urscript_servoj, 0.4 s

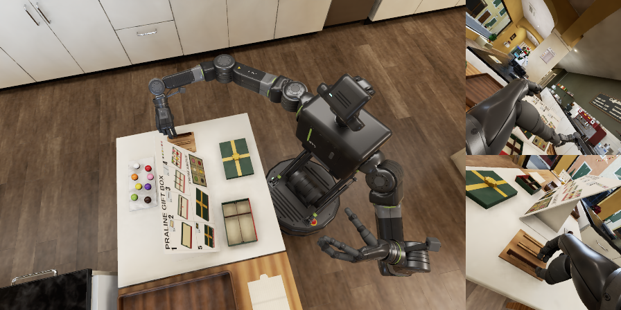R joints 94 72 -83 56 129 -84 -80, 498 -512 903, 5 9 -99, 45 89 10, 16, tips 15 31 125, 24 62 126, 6 63 125, -10 40 66, -21 39 60. L joints 36 45 30 133 98 -61 80, 357 225 1232, 9 -99 5, -96 -10 -25, 96, tips 15 12 123, 21 -106 124, 4 -106 125, -13 -107 122, -28 -104 102. Torso joints 207. Base. Camera 633 171 1940, -24 -36 -90, -78 62 -4
servoj([1.6361, 1.2538, -1.4451, 0.9857, 2.2530, -1.4606, -1.3950]) # right
rq_move(212) # right
set_thumb([0.015, 0.031, 0.125]) # right
set_index([0.024, 0.062, 0.126]) # right
set_middle([0.006, 0.063, 0.125]) # right
set_ring([-0.010, 0.040, 0.066]) # right
set_little([-0.021, 0.039, 0.060]) # right
servoj([0.6298, 0.7909, 0.5217, 2.3237, 1.7167, -1.0649, 1.4027]) # left
rq_move(0) # left
set_thumb([0.015, 0.012, 0.123]) # left
set_index([0.021, -0.106, 0.124]) # left
set_middle([0.004, -0.106, 0.125]) # left
set_ring([-0.013, -0.107, 0.122]) # left
set_little([-0.028, -0.104, 0.102]) # left
set_torso([0.207])
set_base([0.000, 0.000, 0.0000])

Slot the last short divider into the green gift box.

servoj([1.5761, 1.2509, -1.4431, 0.9865, 2.2726, -1.4172, -1.4300]) # right
rq_move(210) # right
set_index([0.024, 0.063, 0.126]) # right
